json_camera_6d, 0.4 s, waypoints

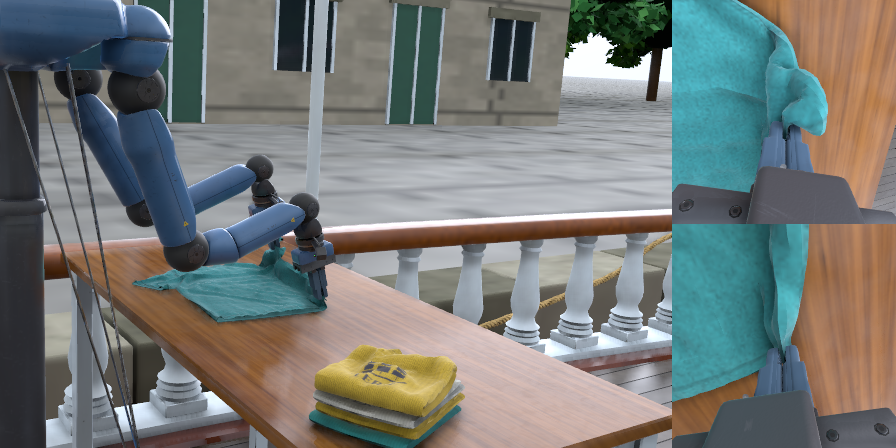R -39 170 2046, 17 94 31, 87 -29 41, 6. L -173 55 2309, 15 92 37, 91 -27 30, 5. Base. Camera 612, 6 -98 -20
{"right": {"position": [-0.039, 0.170, 2.046], "rotation": [-0.472, -0.199, 0.859, 0.865, -0.291, 0.408], "gripper": 0.006}, "left": {"position": [-0.173, 0.055, 2.309], "rotation": [-0.379, -0.295, 0.877, 0.914, -0.268, 0.304], "gripper": 0.005}, "base": [0.000, 0.000, 0.000]}

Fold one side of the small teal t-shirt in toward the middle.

{"right": {"position": [-0.051, 0.169, 2.040], "rotation": [-0.471, -0.200, 0.859, 0.850, -0.364, 0.382], "gripper": 0.007}, "left": {"position": [-0.205, 0.055, 2.290], "rotation": [-0.538, -0.286, 0.793, 0.822, -0.384, 0.420], "gripper": 0.007}, "base": [0.000, 0.000, 0.000]}
